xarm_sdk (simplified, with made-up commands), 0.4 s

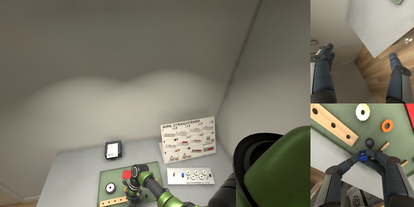R 439 -101 840, 0 0 -100, 41 -91 1, 11, tips 0 -15 145, 12 17 146, -12 11 146. L 401 278 1104, 73 12 -67, -66 -12 -74, 126, tips 0 75 145, 12 -74 147, -12 -74 147. Base. Camera 106 -43 1838, 67 -39 -63, -51 -86 0
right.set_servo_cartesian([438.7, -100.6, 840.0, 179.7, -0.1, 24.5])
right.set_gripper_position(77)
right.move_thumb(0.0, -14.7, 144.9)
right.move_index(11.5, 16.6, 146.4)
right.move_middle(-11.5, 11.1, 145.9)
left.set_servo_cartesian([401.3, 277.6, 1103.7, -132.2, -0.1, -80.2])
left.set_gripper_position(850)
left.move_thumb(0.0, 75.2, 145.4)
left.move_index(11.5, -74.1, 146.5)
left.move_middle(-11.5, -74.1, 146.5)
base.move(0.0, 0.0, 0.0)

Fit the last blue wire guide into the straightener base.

right.set_servo_cartesian([437.1, -107.1, 870.8, 179.7, 0.0, 22.5])
right.set_gripper_position(0)
right.move_thumb(0.0, -13.7, 144.0)
right.move_index(11.5, 12.0, 144.5)
right.move_middle(-11.5, 13.0, 145.7)
left.set_servo_cartesian([401.5, 277.5, 1103.6, -132.2, -0.2, -80.2])
base.move(0.0, -0.2, 0.0)
